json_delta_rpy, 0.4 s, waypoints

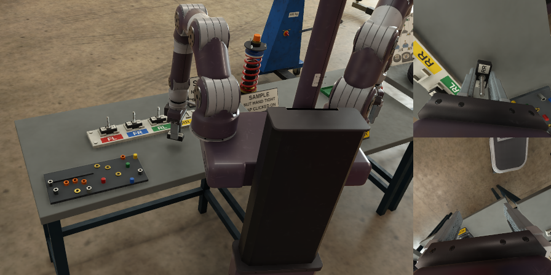R 270 -366 228, 0 0 -100, 0 100 0, 94. L 408 258 58, -1 1 -100, -94 35 1, 30. Base. Camera -859 378 1013, 78 -15 -60, -12 -99 9

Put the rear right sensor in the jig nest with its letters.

{"right": {"position": {"x": -0.7, "y": -0.2, "z": 0.8}}, "left": {"position": {"x": 104.5, "y": -19.8, "z": 3.9}, "rotation": {"roll": -0.2, "pitch": -0.3, "yaw": 28.9}, "grip": 0.23}, "base": {"forward": 0.0, "left": 0.2, "turn_left": 0.0}}
